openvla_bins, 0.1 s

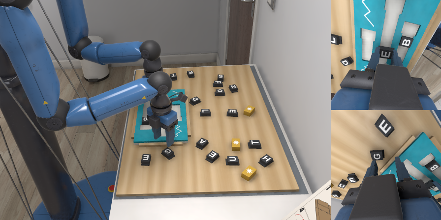R -5 97 1107, 5 79 61, -74 -38 56, 49. L -24 -19 1248, 13 85 51, -99 11 6, 33. Base. Camera 1590, -6 -80 -60

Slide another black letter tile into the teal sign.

131 132 124 128 133 132 133 116 141 116 129 132 129 65 128 128 128
